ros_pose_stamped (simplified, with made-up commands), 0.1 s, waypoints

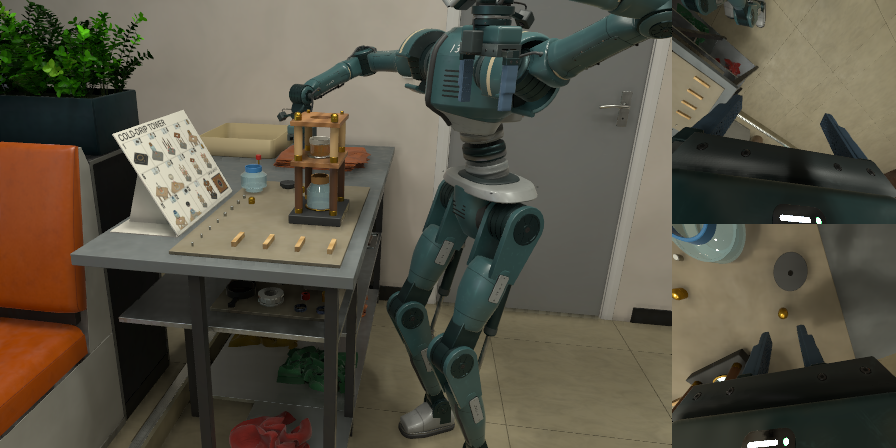R 363 -421 116, -1 -1 -100, -71 -71 1, 36. L 290 420 413, 0 0 -100, 0 100 0, 110. Base. Camera 877 1257 534, -33 -88 -34, -94 35 2
right_pose: {position: {x: 0.3630, y: -0.4206, z: 0.1157}, orientation: {x: 0.924, y: -0.382, z: -0.003, w: 0.004}}
right_gripper: {position: 0.0360}
left_pose: {position: {x: 0.2901, y: 0.4198, z: 0.4127}, orientation: {x: 0.000, y: 1.000, z: 0.000, w: 0.000}}
left_gripper: {position: 0.1100}
base: {forward: 0.0000, left: 0.0000, turn_left: 0.000}

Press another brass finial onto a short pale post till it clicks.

right_pose: {position: {x: 0.3628, y: -0.4207, z: 0.0730}, orientation: {x: 0.924, y: -0.382, z: -0.002, w: 0.004}}
left_pose: {position: {x: 0.2901, y: 0.4198, z: 0.4126}, orientation: {x: 0.000, y: 1.000, z: 0.000, w: 0.000}}
base: {forward: -0.0001, left: -0.0004, turn_left: 0.000}
